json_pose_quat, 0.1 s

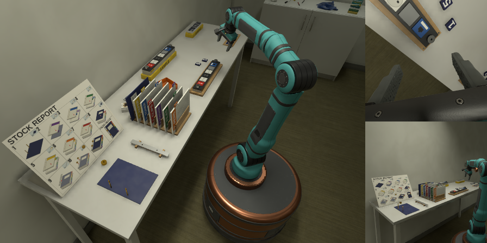R 368 -448 205, 22 -33 -92, 78 -51 37, 80. Camera 184 938 873, 22 -68 -70, -95 -31 1
{"arm": {"position": [0.368, -0.448, 0.205], "rotation": [0.199, 0.868, 0.455, 0.021], "gripper": 0.080}}

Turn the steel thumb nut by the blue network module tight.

{"done": true}
